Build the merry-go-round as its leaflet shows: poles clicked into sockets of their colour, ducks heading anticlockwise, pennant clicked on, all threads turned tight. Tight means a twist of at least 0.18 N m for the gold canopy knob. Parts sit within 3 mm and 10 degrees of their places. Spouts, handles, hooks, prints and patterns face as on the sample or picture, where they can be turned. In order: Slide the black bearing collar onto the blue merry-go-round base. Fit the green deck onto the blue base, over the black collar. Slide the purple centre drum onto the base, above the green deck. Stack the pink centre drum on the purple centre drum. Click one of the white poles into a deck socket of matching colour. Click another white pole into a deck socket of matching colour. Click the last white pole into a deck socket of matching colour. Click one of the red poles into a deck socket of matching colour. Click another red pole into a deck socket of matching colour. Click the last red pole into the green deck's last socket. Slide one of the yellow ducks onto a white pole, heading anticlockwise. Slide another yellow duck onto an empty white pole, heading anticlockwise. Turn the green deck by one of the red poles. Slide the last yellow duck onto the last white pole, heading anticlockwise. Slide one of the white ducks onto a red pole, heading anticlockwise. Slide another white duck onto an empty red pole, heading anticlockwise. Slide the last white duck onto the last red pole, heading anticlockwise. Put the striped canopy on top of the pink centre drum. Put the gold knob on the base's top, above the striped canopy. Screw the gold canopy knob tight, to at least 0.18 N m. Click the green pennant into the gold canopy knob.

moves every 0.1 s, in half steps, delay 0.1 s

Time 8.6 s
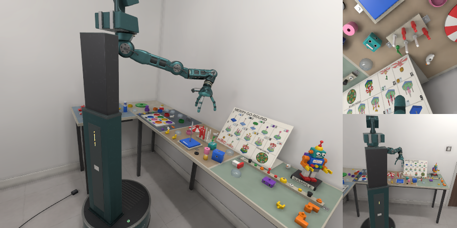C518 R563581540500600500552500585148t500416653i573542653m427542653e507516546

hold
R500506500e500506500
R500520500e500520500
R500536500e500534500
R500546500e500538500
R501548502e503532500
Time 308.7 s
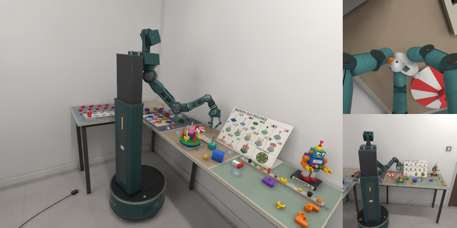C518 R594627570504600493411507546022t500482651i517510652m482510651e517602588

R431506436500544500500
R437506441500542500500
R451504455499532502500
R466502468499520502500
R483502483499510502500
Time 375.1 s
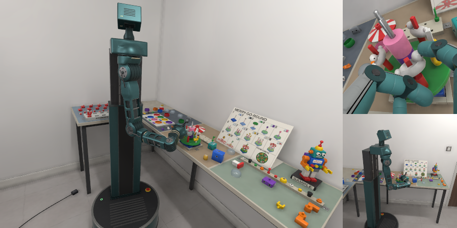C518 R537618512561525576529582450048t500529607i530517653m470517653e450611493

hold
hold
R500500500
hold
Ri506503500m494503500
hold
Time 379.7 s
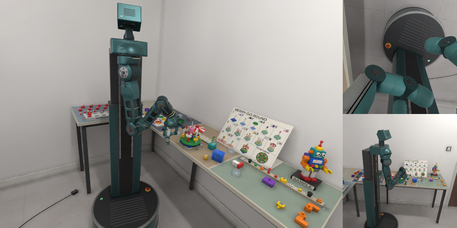C518 R506619483500600501403500476059t500529606i538522653m465520653e449611498

Rt500500501 B451500499
B444500499
R497498503 B444500500
Rt500500499 B449500500
Rt500500499 B458500500
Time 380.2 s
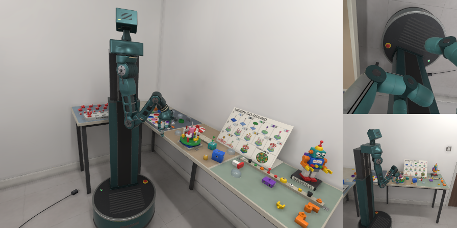C518 R496619508500600500403500476059t500529607i538522653m465520653e441611519

B471500500
Rt500500501 B486500500
B497500504
B501500513
B501500526
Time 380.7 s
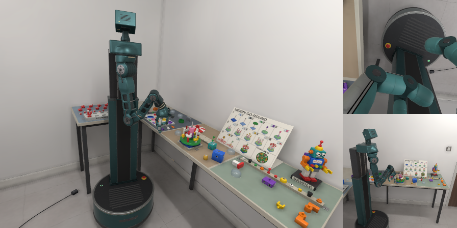C518 R493619518500600500403500475059t500529607i538522653m465520653e436611532

Rt500500499 B501500538
R500498506 B500500547
B500500556
B500500563
B500500569
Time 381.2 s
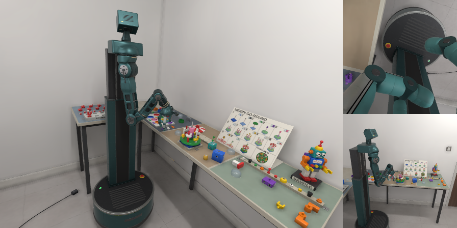C518 R499619533500600500410500457059t500529606i538522653m465520653e441611535

R500500500 B500500574
B500500577
B500500578
B500500577
Rt500500501 B500500575
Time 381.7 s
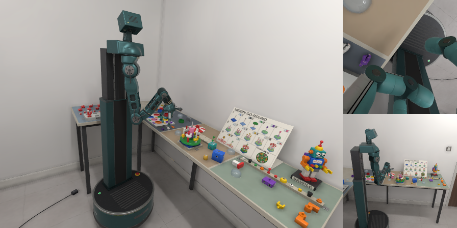C518 R502619555500600500424500435059t500530606i538522653m465520653e445611541

B500500571
B500500565
B500500558
B500500549
Rt500500499 B500500539
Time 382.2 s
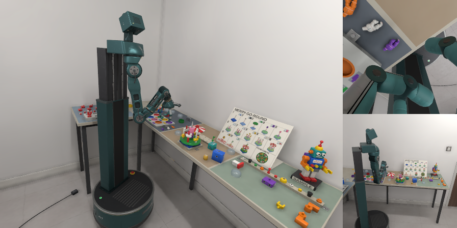C518 R500619575500600500442500418059t500529607i538522653m465520653e447611548

B500500528
B500500517
R501500497 B500500507
hold
hold
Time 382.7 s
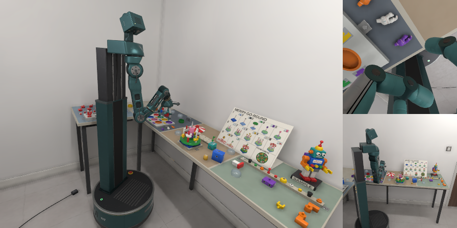C518 R498619581500600500449500414059t500529606i538522653m465520653e448611551

hold
R522504506500502500500t500486522i486492500m511494500
R548508511500504500500t500449544i488493500m509495500
R579512516500506500500t500446541
R600514520500506500500
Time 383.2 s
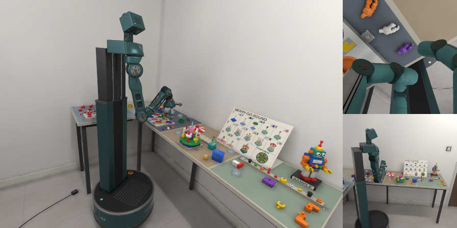C518 R505620583500600500447500415027t500502639i528516653m473516653e451610552

R611516523500508500500t500481506
R616516525499508498500t500492502
R619516526501508497500
R620518527501508497500
R620518527501510497500
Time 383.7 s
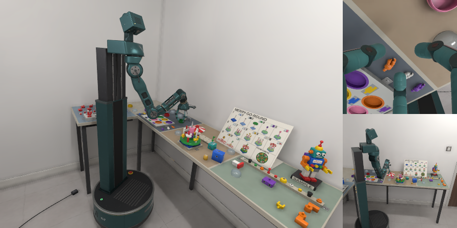C518 R536625589499600500441499419043t500470652i526515653m474515653e471604558

R617518527501510497500
R612516525501508497500
R601516522501506497500
R577512517501506497500
R553508511
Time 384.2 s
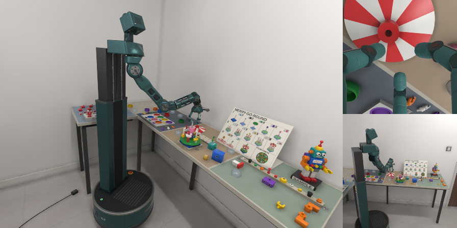C518 R565629596499600500435499424044t500470652i526515653m474515653e492590563

R526504505501502497500
R508502502
hold
hold
R497514506501498497500
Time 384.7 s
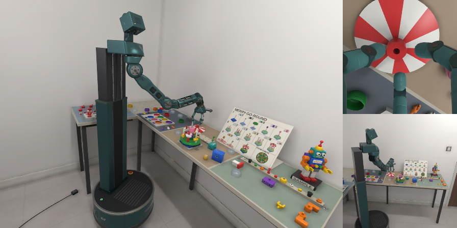C518 R570630597500600500434500425044t500470652i526515653m474515653e496585565

R496528509
R495534507500498500500
R498532504
R500528500
R500520500
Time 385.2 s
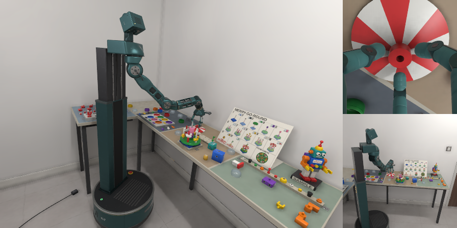C518 R569638598500600500435500424044t500470652i526515653m474515653e495586565

R500510500
hold
R500500500
hold
Rt500503500i497498500m503498500
R500500500t500505500i495497500m505497500
R500502500t500505500m505497500
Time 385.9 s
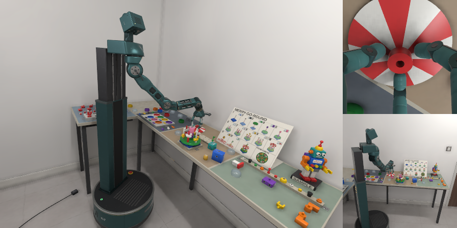C518 R569640598500600500435500424041t500471652i525514653m475514653e495586565

Rt500505500i495497500m505497500
Rt500505500i496497500m504497500
Rt500505498i493496497m508496497
Rt500512494i484491491m517490491
Rt500519490i476486485m524486485
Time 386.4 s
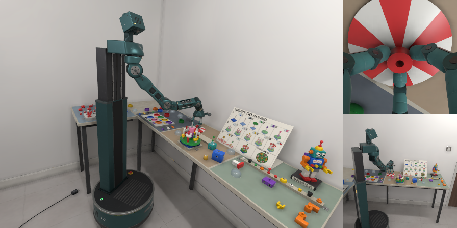C518 R569640598500600500435500424028t500478652i519511652m481511652e495586565

R500498500t500520490i476486485m524486485
R500482500
R499462498
R494444485499502498500
R486436469500506500500i476486485
